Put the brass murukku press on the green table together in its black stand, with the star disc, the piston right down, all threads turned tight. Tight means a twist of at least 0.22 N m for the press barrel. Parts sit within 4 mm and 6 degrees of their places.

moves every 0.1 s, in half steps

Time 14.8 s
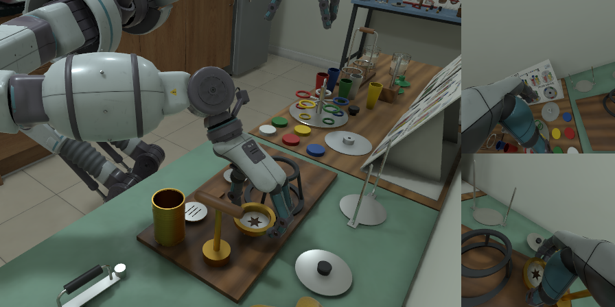C533 R519620385500600500576500435074t521509653i534603654m509604654e385566381 L544553487500600500403500525119t522514652i530370654m506370654e533522607

R518404538e528482497
R527412558499498501500e544476496
R535430575500496503500e559468497
R542444585e566464499
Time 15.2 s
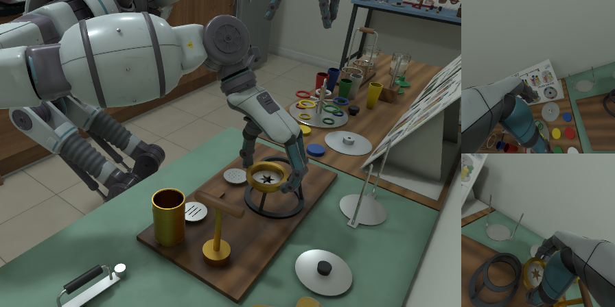C533 R525602398500600500577500436074t521509653i534603654m509604654e393561381 L544553487500600500403500525119t522514652i530370654m506370654e533522607

R541462586500498500500
R538478581500496500500
R530500561
R520520540
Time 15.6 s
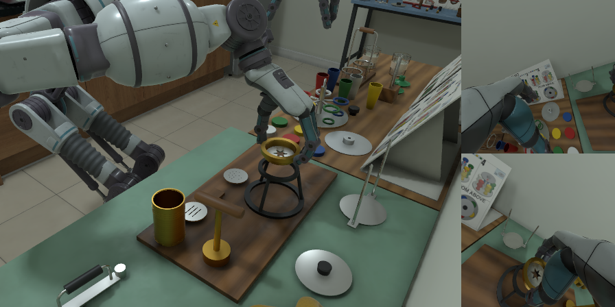C533 R532600413500600500578500437074t521509653i534603654m509604654e405555382 L544553488500600500403500525119t522514652i530370654m506370654e533522607

R508528520
R503522506
R500512500
hold
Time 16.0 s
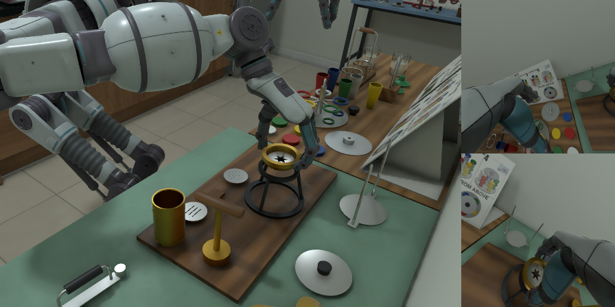C533 R533604414500600500578500437074t521509653i534603654m509604654e407555382 L544553487500600500403500525119t522514652i530370654m506370654e533522607

hold
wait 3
R499500499
R497502494
R497506492
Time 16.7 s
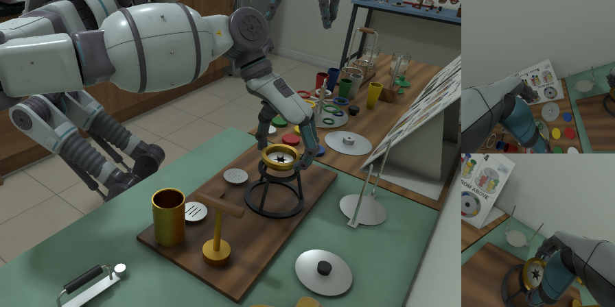C533 R533604414500600500578500437074t521509653i534603654m509604654e407556382 L544553487500600500403500525119t522514652i530370654m506370654e533522607

R499506493
R499508496
R499508499
R500510500
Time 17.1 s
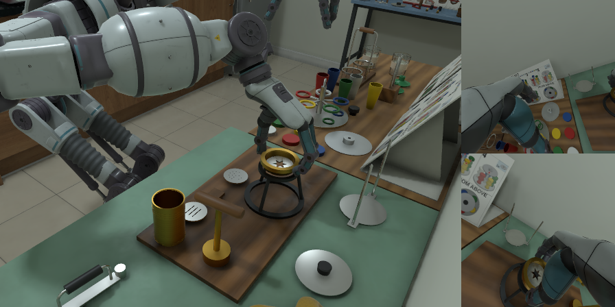C533 R532606413500600500578500437074t521509653i534603654m509604654e406556382 L544553487500600500403500525119t522514652i530370654m506370654e533522607

R500510500t500519499i500492500
R500510500
R500508500
R500508500
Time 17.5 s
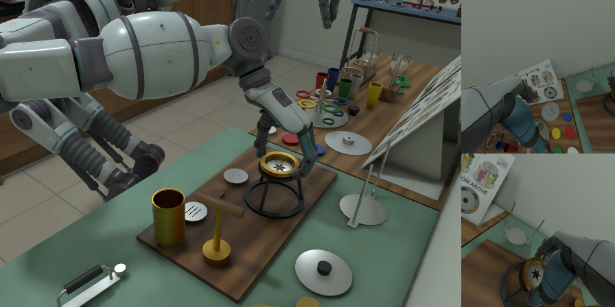C533 R532609413500600500578500437074t521509653i534603655m509604655e406557382 L544553487500600500403500525119t522514652i530370654m506370654e533522607

R500510500
R499508501
hold
hold
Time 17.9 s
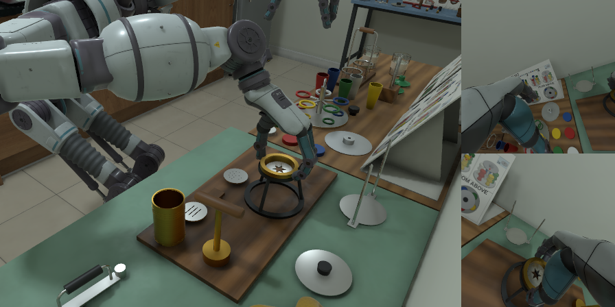C533 R532609413501600500578500437074t521509653i534603655m509605654e406557382 L543553488500600500403500525119t522514652i530370654m506370654e533522607

R500500500500500500500
hold
R500500500
hold
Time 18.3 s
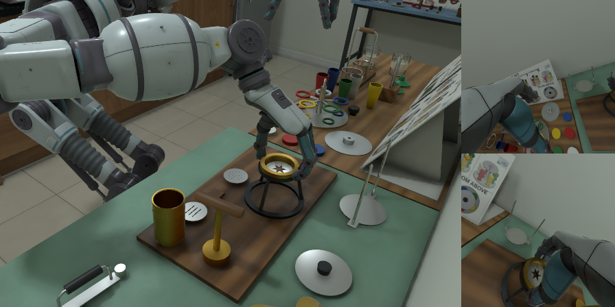C533 R532609413501600500578499437074t521509653i534603655m509604655e406557382 L544553487500600500403500525119t522514652i530370654m506370654e533522607

R500498500
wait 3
R500500500t502517499
R500504500t501508500i499496500m500496499
R500508500500502500500t499500500i500501500m500500501
Rt500499500m500501500
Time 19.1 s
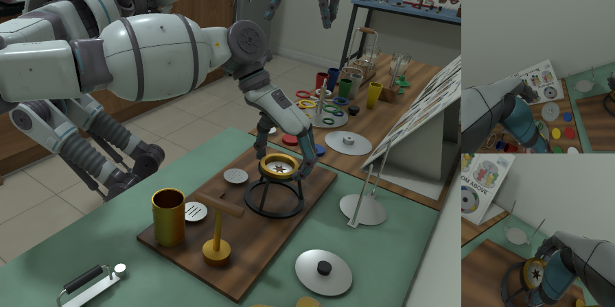C533 R532609413501600500577499437076t521508653i534604655m509605654e406557382 L543553487500600500403500525119t522514652i530370654m506370654e533522607

R499504499i500501500m500501500
R499492499501494501500i500501500m500501500
R496476499501486501500t500499500i500502500m500501500
R487458493500472500500t500495500i500506500m500506500
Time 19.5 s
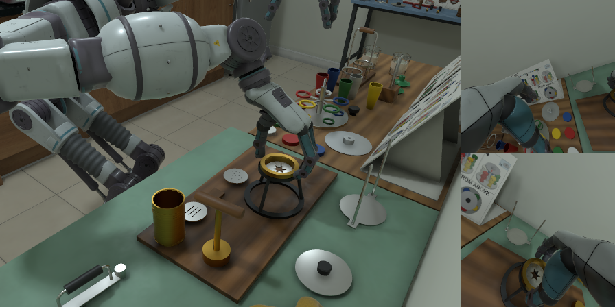C533 R532608413500600500580500440079t521507653i534606655m509607655e405557382 L544553487500600500403500525119t522514652i530370654m506370654e533522607

R473450484499458499500i500507500
R448456470500444500500t500498500
R426466458501436499500i499502500
R417476451501432499500
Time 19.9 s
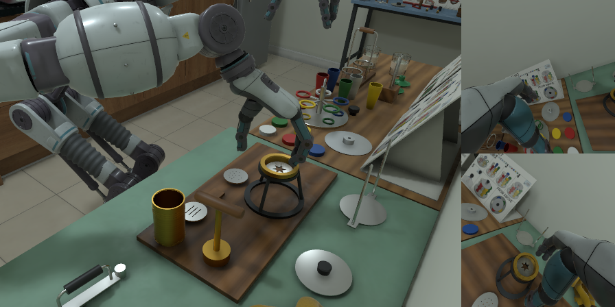C533 R522599407500600499597500474089t521503653i534612655m509612655e388562381 L544553488500600500403500525119t521514652i530370654m506370654e533522607

R414482451501430499500
R412488452503430500500t501500500
R414490451503430500500
R412492449501428501500
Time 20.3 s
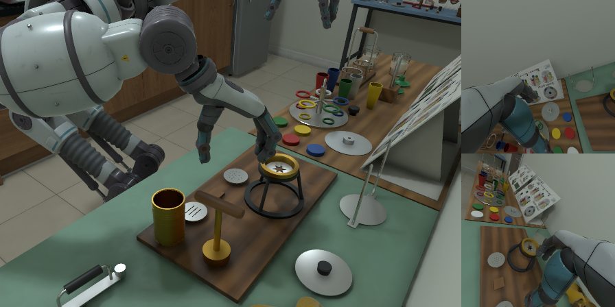C533 R504596397501600499597499526088t521503653i533612655m509612655e371571384 L544553488500600500403500525119t522514652i530370654m506370654e533522607

R408496448501426501500
R408500448503426503500e480506503
R411506451501430504500
R426516458501438504500
